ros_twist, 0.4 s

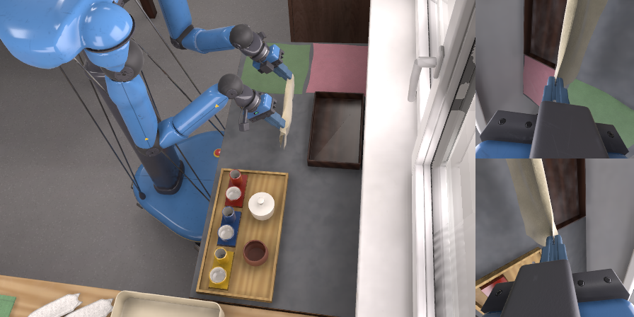R 447 -111 170, 60 0 -80, 80 -1 60, 2. L 449 89 170, 60 0 -80, -80 1 -60, 2. Base. Camera 647 -1025 1479, -20 50 -84, 98 15 -14

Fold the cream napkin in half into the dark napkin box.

right_twist: {linear: {x: 0.137, y: -0.004, z: 0.006}, angular: {x: -0.01, y: -0.09, z: 0.01}}
right_gripper: {position: 0.003}
left_twist: {linear: {x: 0.139, y: -0.006, z: 0.006}, angular: {x: -0.02, y: -0.09, z: 0.00}}
left_gripper: {position: 0.003}
cmd_vel: {linear: {x: 0.000, y: 0.000}, angular: {z: 0.000}}
